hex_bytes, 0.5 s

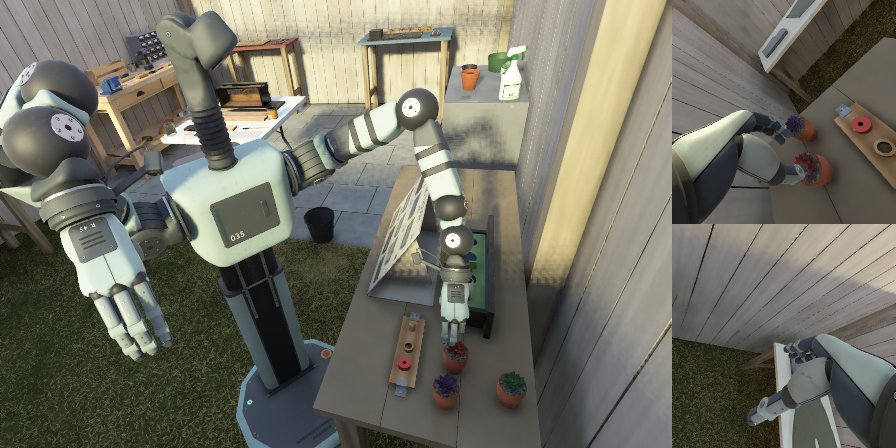R -244 298 271, 0 100 0, 54 0 -84, 81, tips 13 -10 103, 18 89 104, 3 90 105, -11 90 102. L 162 701 510, -2 100 -2, 17 2 98, 41, tips 13 -13 104, 20 -67 105, 5 -66 105, -8 -34 55. Base. Camera 1693, -7 60 80, 99 12 0

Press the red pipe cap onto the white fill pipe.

7F3800803800800800000800800800800800800800800800800800800C49738A8A7C48015237307FB7F4801800800800800800800800800800800800800
